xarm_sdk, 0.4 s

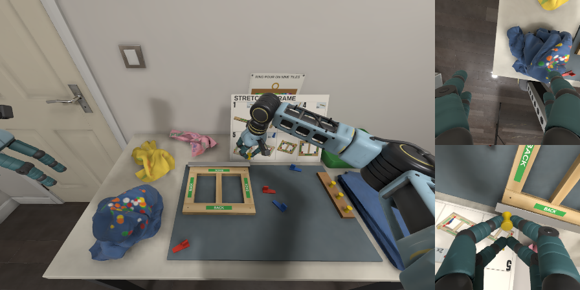R 564 -190 924, 23 4 -97, -17 98 0, 6, tips 18 -12 131, 19 10 131, -19 5 131, -19 -8 130. L 400 373 1082, 0 0 -100, 0 -100 0, 112, tips 19 66 131, 19 -66 131, -19 -66 131, -19 66 131. Base. Camera 137 -11 1357, 74 -11 -66, -14 -99 0
right.set_servo_cartesian([564.2, -190.5, 924.0, -179.9, 13.8, -170.0])
right.set_gripper_position(44)
right.move_thumb(18.5, -11.7, 131.0)
right.move_index(18.6, 10.2, 131.3)
right.move_middle(-18.6, 4.9, 130.6)
right.move_ring(-18.6, -7.6, 130.4)
left.set_servo_cartesian([399.5, 372.7, 1082.0, -180.0, 0.1, 0.0])
left.set_gripper_position(850)
left.move_thumb(18.6, 66.1, 131.0)
left.move_index(18.6, -66.1, 131.0)
left.move_middle(-18.6, -66.1, 131.0)
left.move_ring(-18.6, 66.1, 131.0)
base.move(0.0, 0.0, 0.0)

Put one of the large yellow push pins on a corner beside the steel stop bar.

right.set_servo_cartesian([566.5, -178.5, 869.7, -179.8, 13.9, -169.2])
right.set_gripper_position(0)
right.move_thumb(18.5, -2.6, 126.9)
right.move_index(18.6, -2.9, 125.2)
right.move_middle(-18.6, -7.5, 124.4)
right.move_ring(-18.6, 4.7, 124.5)
left.set_servo_cartesian([399.2, 372.3, 1082.3, -180.0, 0.2, 0.0])
